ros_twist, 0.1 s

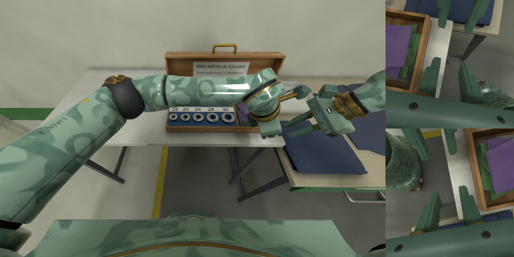R 395 -326 131, 12 45 -88, 99 0 13, 28. L 392 -254 132, 11 -55 -83, -99 1 -14, 28. Base. Head 0 54. Camera 149 0 479, 58 0 -81, 0 -100 0

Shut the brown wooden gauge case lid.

right_twist: {linear: {x: 0.055, y: 0.038, z: 0.054}, angular: {x: -0.08, y: -0.08, z: 0.00}}
right_gripper: {position: 0.028}
left_twist: {linear: {x: 0.009, y: 0.063, z: 0.004}, angular: {x: 0.09, y: 0.00, z: -0.09}}
left_gripper: {position: 0.028}
cmd_vel: {linear: {x: 0.000, y: 0.000}, angular: {z: 0.00}}
head: {pan: 0.00, tilt: 0.00}
